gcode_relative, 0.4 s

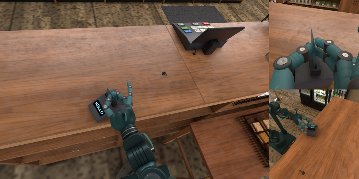R 463 200 131, 97 19 -16, 20 -98 8, 0, tips 0 -8 143, 35 78 145, 12 7 146, -12 6 147, -35 78 145. Camera 213 250 654, 44 -24 -86, -24 -96 15

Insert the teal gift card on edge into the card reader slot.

G91 G1 X-0.1 Y0.8 Z-2.1 A-0.3 B-0.6 C0.0 S0.0
M100 (thumb) 0.0 -11.6 6.1
M100 (middle) 0.0 10.9 5.9
M100 (ring) 0.0 11.9 6.0
